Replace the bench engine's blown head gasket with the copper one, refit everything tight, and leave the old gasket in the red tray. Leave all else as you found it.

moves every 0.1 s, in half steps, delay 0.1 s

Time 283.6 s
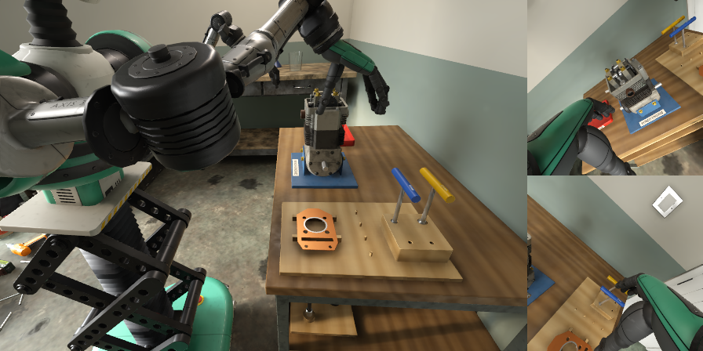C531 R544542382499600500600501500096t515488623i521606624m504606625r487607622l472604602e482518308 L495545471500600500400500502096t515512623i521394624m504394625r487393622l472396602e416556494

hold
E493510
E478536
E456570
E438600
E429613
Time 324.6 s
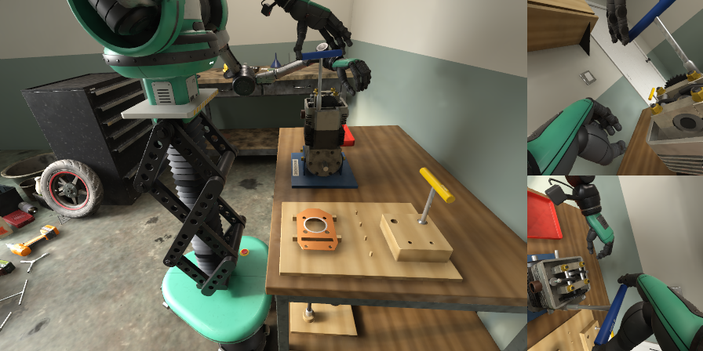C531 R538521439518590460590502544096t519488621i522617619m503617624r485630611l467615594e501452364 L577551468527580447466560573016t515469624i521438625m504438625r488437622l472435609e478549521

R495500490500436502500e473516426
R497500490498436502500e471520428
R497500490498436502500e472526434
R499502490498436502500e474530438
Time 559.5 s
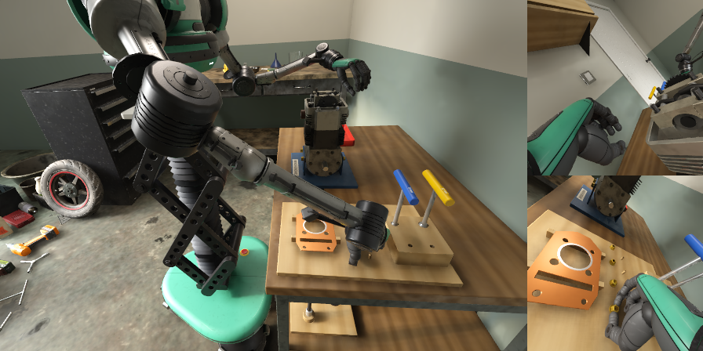C531 R549620351502600504547495588004t518533607i519559608m507545566r490542558l478540553e472524329 L577551467528580447466560573016t515469624i521438625m504438625r488437622l472435609e478549520

R500496500500504500500t500497500i499503500
R498494500t500495500i499506500m500499502r500500502l501500502
R498486500t499495501i499507500m500499505l501500503
R500478500t499497500m500500506l501500503
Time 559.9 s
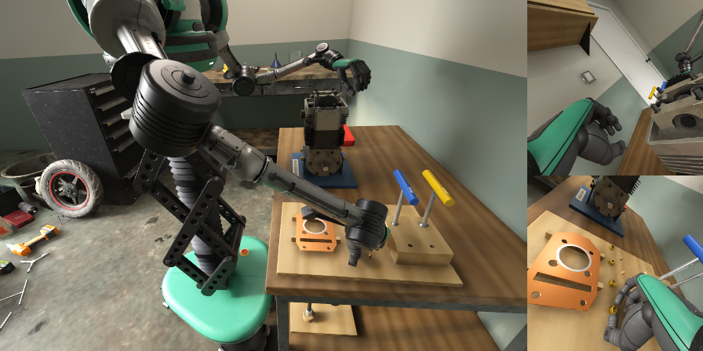C531 R549619351502600504549495587010t518529606i518564608m507544567r490542559l478540554e472523329 L577551467528580447466560573016t515469624i521438625m504438625r488437622l472435609e478549520

R500468500m500500505r500500502l500500503
R500456500m500500504
R500458500r500500502
Rr500500502l500500501
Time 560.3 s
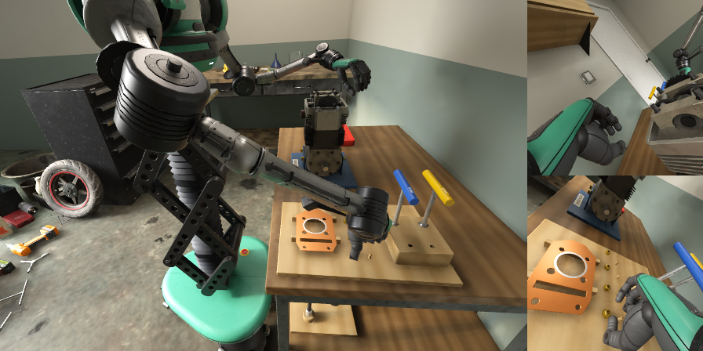C531 R549611351502600504549495587014t517527606i517568608m507544574r490542562l478540557e469519324 L577551467528580447466560573016t515469624i521438625m504438625r488437622l472435609e478549520

hold
R500500500r500500502l501500501
hold
Rr500499501 Li500499500
Rr500499501l500499501 Lt500505501i500493502m500503498r500500499
Lt499517503i498479503m501514486r501510493l502505498
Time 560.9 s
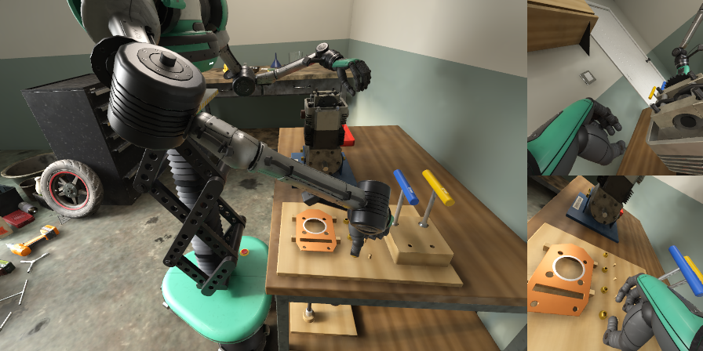C531 R549610351502600504549495587014t517527606i517568608m507544574r490541565l479540559e469518324 L577551467528580447466560573016t515469624i521437625m504438625r488438622l472435609e478549520

Rr500499501 Lt500532501i496467500m502518469r502523474l506519487
Lt501536497i495466496m502513459r502521458l508527468
Lt501526496m501504471r501510459l504518459
Li498490497m500501486l500505470
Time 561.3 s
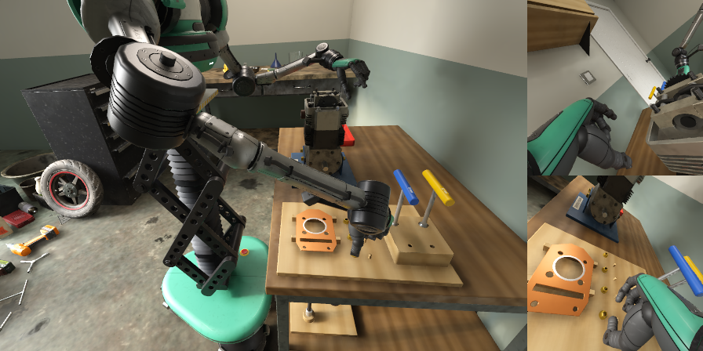C531 R549610351502600504549495587014t517527606i517568608m507544574r490540566l478539559e469518324 L577551467528580447466560573060t515504625i517400625m506457585r490462585l479461585e478549520

Lm500501494r500499491l499497486
Lm500500495l501500496
Lr500499496l501500496
Rt500498502i499502503
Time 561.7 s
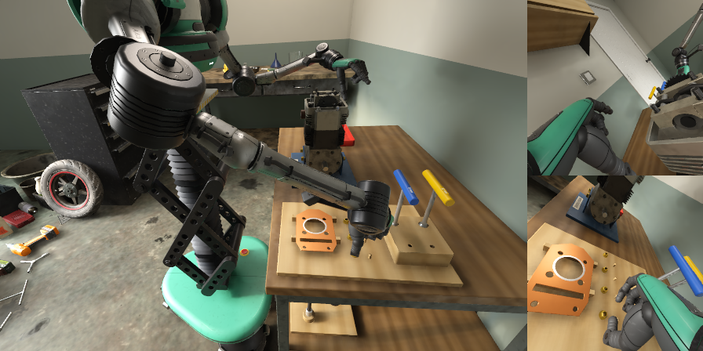C531 R549610351502600504549495587014t517527606i517568608m507544574r490540566l478539559e469518324 L577551467528580447466560573071t515512623i515394624m506457576r490461569l479461563e478549520

Rt501491511i498511512 Lr500500498l500500498
Rt502477517i497525516 Lr500500499l500500499
Rt501469514i499532510
Rt500473505i501520503
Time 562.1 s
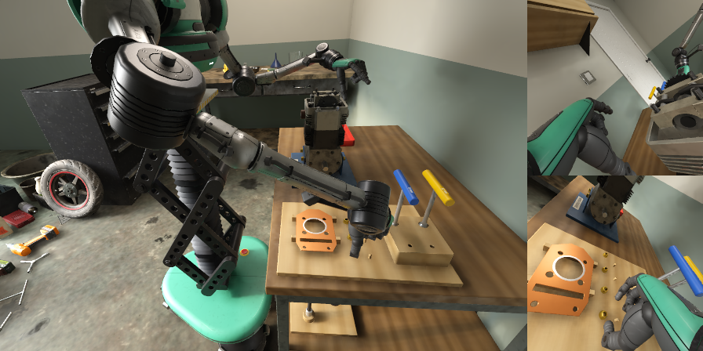C531 R549610351502600504549495587032t518516618i515582622m507544574r490540566l478539559e469518324 L577551467528580447466560573072t515512623i515394624m506457574r490460566l479461560e478549520

Rt497485500i501511499
Rt497493498
hold
hold
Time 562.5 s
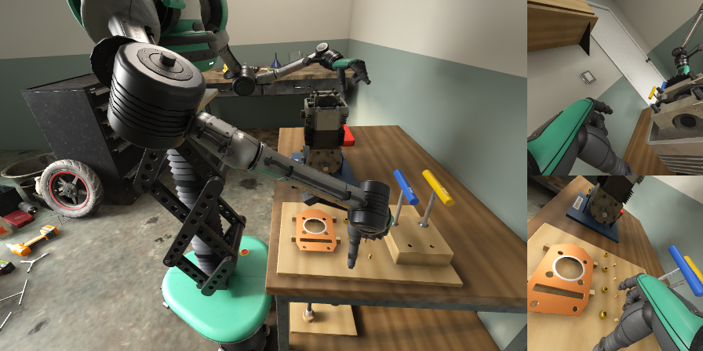C531 R549610351502600504549495587072t516488623i515606624m507544574r490540566l478539559e469518324 L577551467528580447466560573072t515512623i515394624m506457574r490460566l479461559e478549520

R501478510t499506502i500498501 L495496507503488510500t500498501i500508502
R502452522t500507502i500495502 L487492513506472520500t500493501i500514502
R503422536t500505501 L482488518508462527500t500488501i500517501
R502406544i500496501e486448473 L480488520509458531500t500487501i500512500
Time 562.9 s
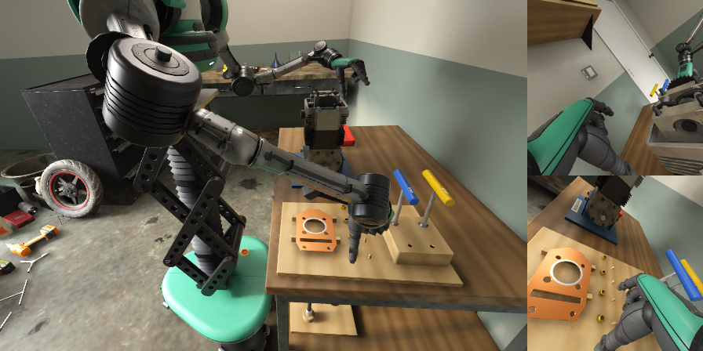C531 R550604354502600504549495587064t515494625i515602625m507544574r490540566l478539559e467514321 L575551469526584453452554569062t515508624i515406626m506457574r490460566l479461559e475549523

R504396548t500506501i500494501e490448477 L480488520507456532500i500511500
R506396550502502500500t500499500i500501500e490454481 L482490520507454532500i500512500
R503402558504512502500t500505501i500501500e491462485 L484490520507454534500t500497498i500512500
R500408568506524503500t500511501i500494501m500500497r500500498l501500498 L484490520509454533500t500492499i500512500
